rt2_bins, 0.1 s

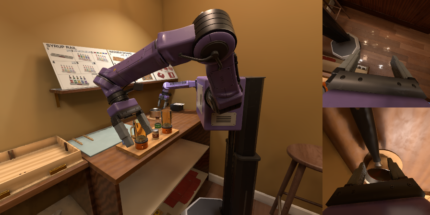R 427 -622 94, 27 6 -96, -85 48 -21, 63. L 371 404 235, -51 22 -83, 40 92 0, 88. Base. Camera 241 820 428, 13 -96 -23, -99 -12 -4

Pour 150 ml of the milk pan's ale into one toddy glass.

0 129 130 118 131 136 127 84 128 128 128 128 128 128 16 128 128 128
